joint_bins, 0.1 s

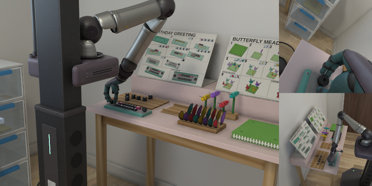R joints 29 75 38 115 130 1 133, 385 160 35, 0 0 -100, 14 99 0, 26, tips 14 25 124, 24 67 125, 7 66 125, -10 43 56, -22 42 51. Torso joints 775. Base. Camera -999 -1054 589, 77 58 -27, 60 -80 2

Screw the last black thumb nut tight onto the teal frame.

128 128 128 128 128 128 128 75 128 128 128 128 129 128 128 128 128 128 129 128 128 128 128 128 128 128 128
